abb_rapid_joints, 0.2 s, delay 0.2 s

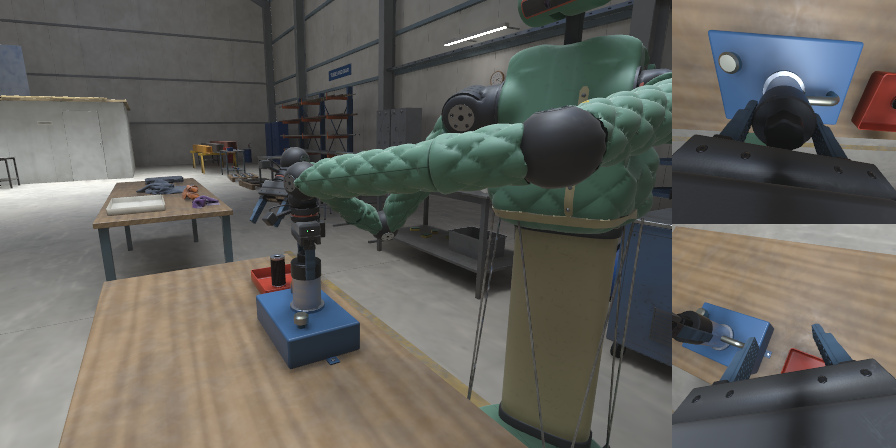R joints -16 38 40 127 -124 83 -8, 547 -634 243, 67 7 -74, 10 -99 0, 75. L joints 82 -13 -98 78 -97 82 -122, 612 -413 166, 0 0 -100, -55 -83 0, 72. Torso joints 754. Camera 1231 201 476, -75 -63 -23, -64 77 -2
T_ROB_R: MoveAbsJ [-16.0,37.7,39.8,126.7,-123.5,83.3,-7.5], vmax, fine, tool0;
T_ROB_R: g_MoveTo 75.1;
T_ROB_L: MoveAbsJ [81.8,-12.7,-98.5,78.0,-96.7,81.5,-121.7], vmax, fine, tool0;
T_ROB_L: g_MoveTo 71.6;
Set_torso [754.3];

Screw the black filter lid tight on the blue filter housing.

T_ROB_R: MoveAbsJ [-16.0,37.7,39.9,126.7,-123.5,83.2,-7.6], vmax, fine, tool0;
T_ROB_L: MoveAbsJ [83.1,-13.2,-99.8,77.8,-95.8,80.3,-158.5], vmax, fine, tool0;
T_ROB_L: g_MoveTo 61.7;
